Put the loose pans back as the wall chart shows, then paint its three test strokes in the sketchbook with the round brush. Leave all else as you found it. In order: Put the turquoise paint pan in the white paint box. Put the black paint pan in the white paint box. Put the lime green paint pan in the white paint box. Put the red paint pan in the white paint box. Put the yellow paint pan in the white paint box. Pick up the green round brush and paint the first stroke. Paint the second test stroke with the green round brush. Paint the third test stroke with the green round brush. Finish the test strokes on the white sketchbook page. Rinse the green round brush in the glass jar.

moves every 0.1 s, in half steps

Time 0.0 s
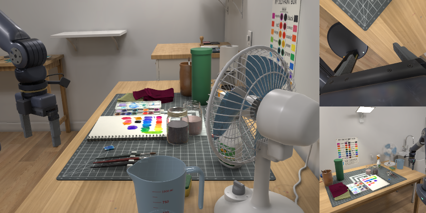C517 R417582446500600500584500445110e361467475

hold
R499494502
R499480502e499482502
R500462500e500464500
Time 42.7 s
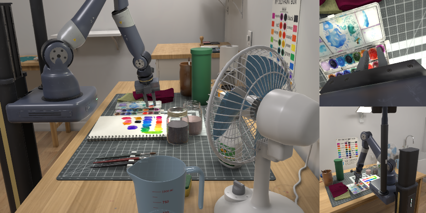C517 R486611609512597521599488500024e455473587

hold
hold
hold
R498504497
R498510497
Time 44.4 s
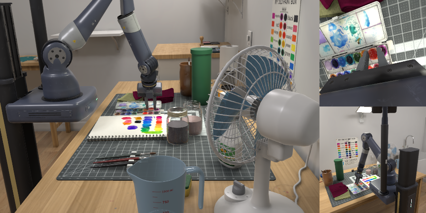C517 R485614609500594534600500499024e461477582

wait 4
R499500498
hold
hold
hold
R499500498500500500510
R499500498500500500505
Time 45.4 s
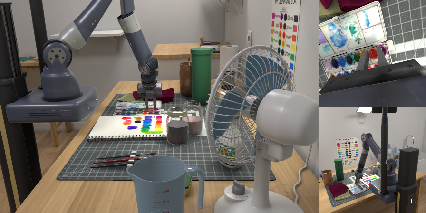C517 R485614609500594534600500499024e462478582

hold
R499498498
hold
hold
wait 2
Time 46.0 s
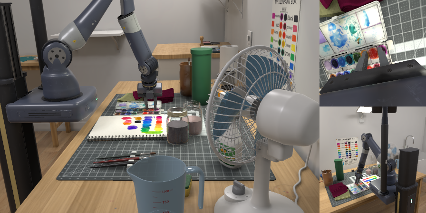C517 R485614609500594534600500499029e462478582

R504464500496494498500
R512430504492486495500
R521430518488478493500
R529452531483474492500
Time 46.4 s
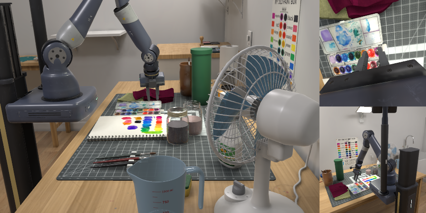C517 R489602611500596528599497511029e454470582

R534460538482470490500
R533458540482468490500
R533458540482468490500
R535458539481468489500
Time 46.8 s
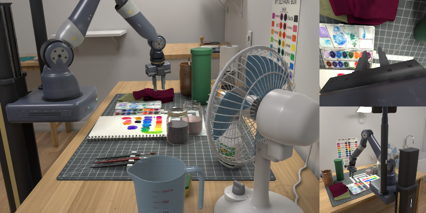C517 R497594620502599514593493535029e449468588

R535458539481468489500
R536458541482468490500
R536460541482470490500
R538458540482470490500
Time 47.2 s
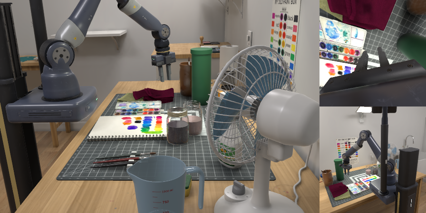C517 R505585629508600500582493557029e447469594

R537458538482468490500
R537458538484468489500
R536458541482468488500
R537456543481468489500
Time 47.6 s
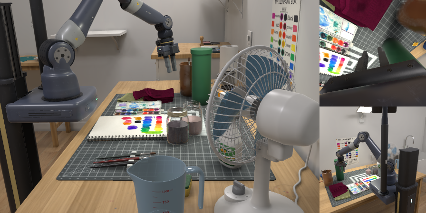C517 R513577637515598491568496574029e447472600

R537456543482468490500
R538456540482470490500
R538456540481468489500
R537456543482468488500
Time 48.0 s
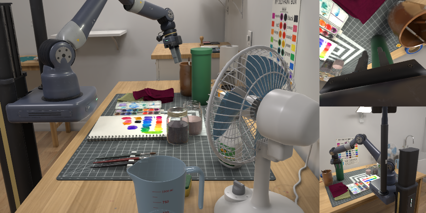C517 R523566648527594481545505589029e448477606

R538456540484470489500
R538456540482470490500
R539456542481468489500
R537456543481468489500
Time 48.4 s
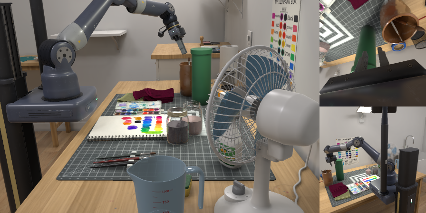C517 R530558656537590476527514595029e449483613

R537456543482468488500
R535460539484470489500
R521476525491482494500
R507492507
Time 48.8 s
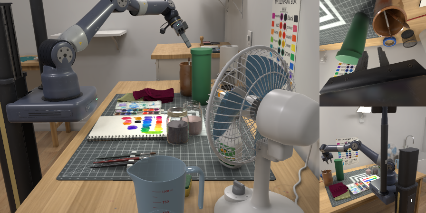C517 R538551664548584475508524597029e451491618

hold
hold
hold
R499492498
R498480497e501486502
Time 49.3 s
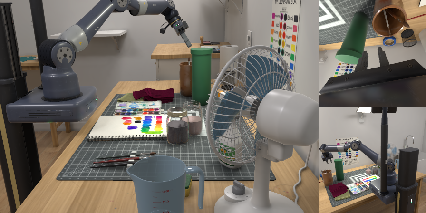C517 R538550664548584475509524597029e451491618

R498464497e501470502
R499452498e501462502
R499452498e499462503
R498456497e499462503
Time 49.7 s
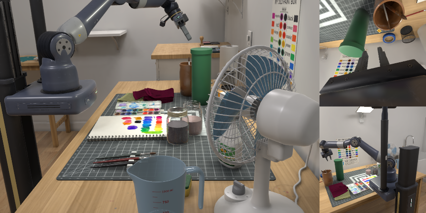C517 R538540664548584475509524597029e450483618

R496460498e499464503
R496464498e499466503
R499466498e502468503
R499474498e502468503
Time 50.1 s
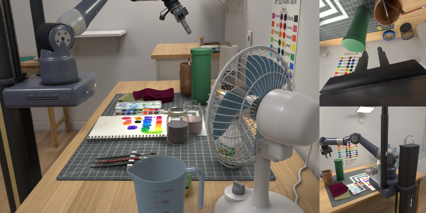C517 R538532664548584475509524597029e450475618

Re502482503
hold
hold
hold
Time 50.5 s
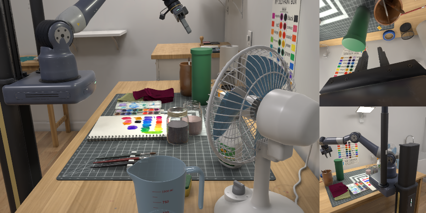C517 R538532664548584475509524597029e451472618

R498496497
B502501500
B510506499
B522512498
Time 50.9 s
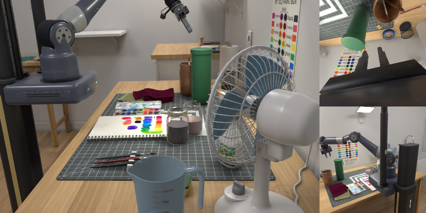C517 R540532665548584475509524597029e452472619

R503502501498500501500 B533518498
B543523497
B549527496
B553530496
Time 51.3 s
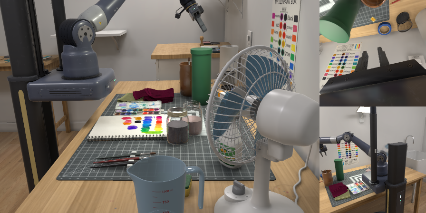C517 R562532673548584474510525596029e471473627

B553530497
B552528497
B547525496
B539521497
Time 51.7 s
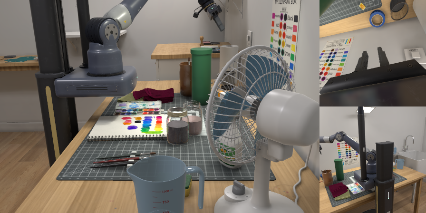C517 R583533681547584473511525596029e495472637

B529517498
R496496498 B518510499
hold
hold
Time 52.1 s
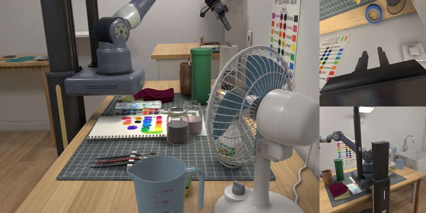C517 R592532684547584473511525596029e504472641

hold
hold
hold
hold
hold
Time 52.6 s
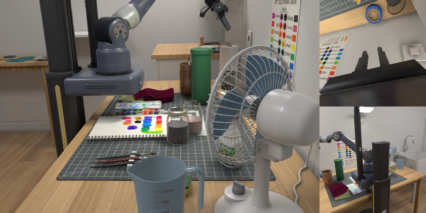C517 R592532684547584473511525596029e504473641

R495532482503514498524
R492568467507528495500
R492584460508534497500
R491580462509534496500
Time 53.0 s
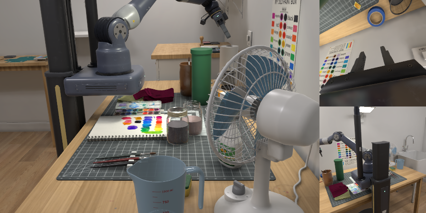C517 R591544679544584469527521594049e505474640

R490582461509534496500
R490582463507532495500
R490584461507534495500
R490582461508534497500
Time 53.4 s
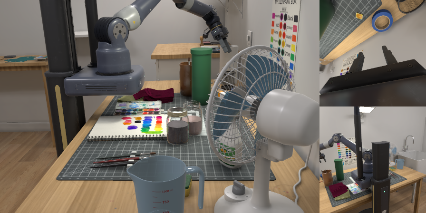C517 R589563671538585463551514585053e508478640

R491580462509534496500
R490582463508532494500
R490582463508532494500
R491582462508534497500
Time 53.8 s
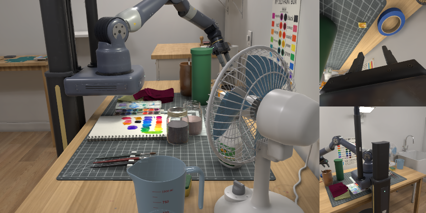C517 R587579664533586460569508572053e513485640

R491580462508534497500
R490582463509532496500
R491584470507528495500
R492582474505524497500
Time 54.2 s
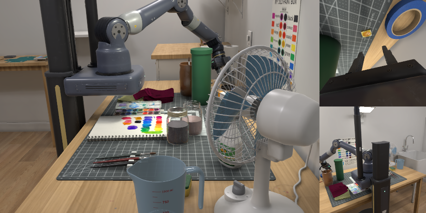C517 R586597656525587458585502553053e518496640

R495550486
R497514495502504499500
R497498499
hold
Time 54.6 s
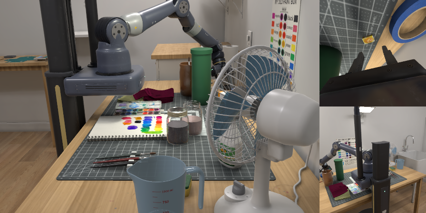C517 R585606654522588457589500546053e519500640

hold
R498510497500500500493
R495524496
R493530497
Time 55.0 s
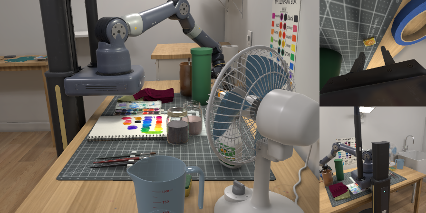C517 R584610654522588457589500546046e520502640

R493528497
R494522499
R496516498
R499508498
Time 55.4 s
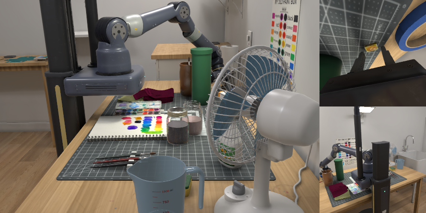C517 R584615653522588457589500546046e520506641

R499504498
hold
hold
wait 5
R498496497500498500483
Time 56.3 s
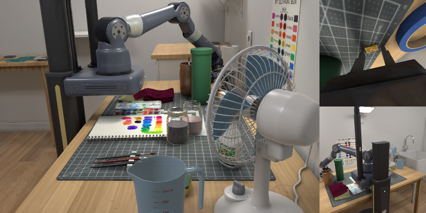C517 R584615654522588457589500546046e520506641

hold
hold
hold
R496476501502504499500
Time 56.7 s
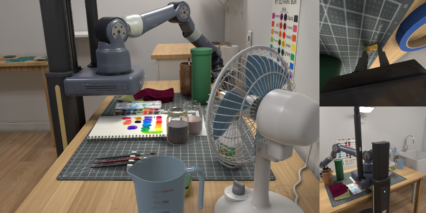C517 R584615653522588457589500547029e520506641

R495432503503512501500
R495398503503516501500
R492388503501516502500
R492390503501516502500
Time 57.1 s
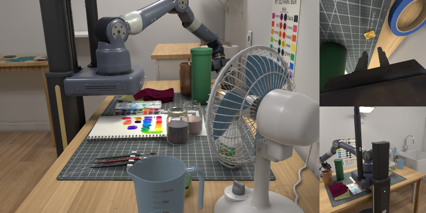C517 R583597654518588457593499537029e518493639

R494392502501516502500
R494394495501518502500
R492392488503520501500
R493400478503524501500
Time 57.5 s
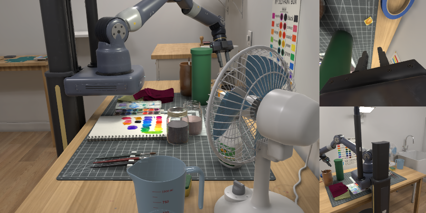C517 R582573654512589456597499525029e514480635

R493418471503530501500
R494438463501534502500
R494456458501536502500
R495468453503536501500
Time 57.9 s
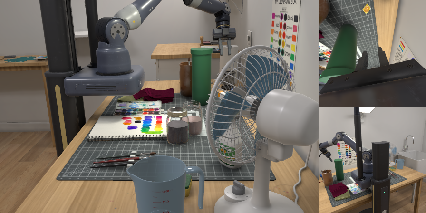C517 R580559647500590456600500500029e514474629

R494480446506536501500
R494490441504536502500
R490496439504538502500
R486498440503538501500
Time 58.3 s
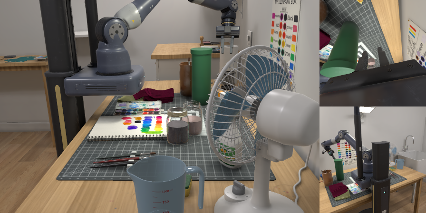C517 R579557635488591461596501473029e516470621

R480498439503536501500
R473498439504536502500
R468498442504536502500
R462498444503536501500
